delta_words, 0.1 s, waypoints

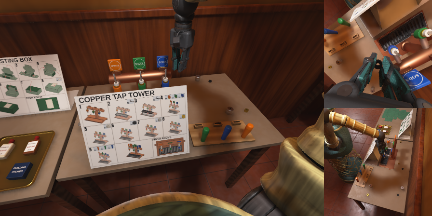R 77 312 595, 0 100 0, -78 0 63, 18. Base. Camera 1322, 0 69 72, 100 0 0

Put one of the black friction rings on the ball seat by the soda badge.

R left 53 up 18 away 4 cw 8 close 18 B500500500
